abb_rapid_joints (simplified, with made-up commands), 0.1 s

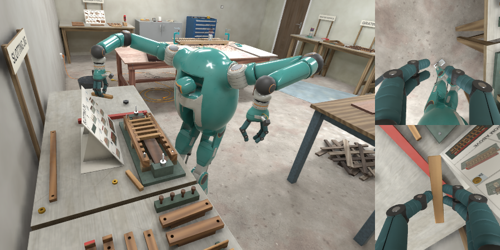R joints 85 87 -76 101 101 -82 5, 449 -383 177, 3 2 -100, 89 45 4, 13, tips 0 -16 145, 12 15 146, -12 15 146. L joints 77 126 -73 126 -70 79 -23, 259 469 213, 0 0 -100, 76 -65 0, 25, tips 0 22 146, 12 -21 147, -12 -21 146. Torso joints 483. Base. Camera 1057 765 721, -67 -54 -51, -66 74 8
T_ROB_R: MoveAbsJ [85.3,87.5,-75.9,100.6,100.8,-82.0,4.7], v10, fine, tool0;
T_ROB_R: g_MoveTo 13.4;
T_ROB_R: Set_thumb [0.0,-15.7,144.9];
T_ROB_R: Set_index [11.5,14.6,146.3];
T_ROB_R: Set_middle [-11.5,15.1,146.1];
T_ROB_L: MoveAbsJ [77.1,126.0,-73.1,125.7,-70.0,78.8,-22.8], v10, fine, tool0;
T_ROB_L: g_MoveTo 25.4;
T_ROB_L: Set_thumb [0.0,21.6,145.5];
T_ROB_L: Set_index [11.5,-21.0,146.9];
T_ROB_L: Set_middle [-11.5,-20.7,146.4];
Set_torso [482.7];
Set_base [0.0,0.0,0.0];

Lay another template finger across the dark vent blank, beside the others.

T_ROB_R: MoveAbsJ [85.3,87.4,-75.9,100.5,100.8,-82.1,4.7], v100, fine, tool0;
T_ROB_R: g_MoveTo 0.0;
T_ROB_R: Set_thumb [0.0,-0.2,138.2];
T_ROB_R: Set_index [11.5,1.8,141.4];
T_ROB_R: Set_middle [-11.5,4.4,142.5];
T_ROB_L: MoveAbsJ [77.1,125.9,-73.1,125.7,-70.0,78.8,-22.8], v200, fine, tool0;
T_ROB_L: g_MoveTo 25.3;
T_ROB_L: Set_thumb [0.0,21.5,145.1];
T_ROB_L: Set_index [11.5,-20.9,147.0];
T_ROB_L: Set_middle [-11.5,-20.3,146.3];
Set_base [9.7,35.0,-2.5];
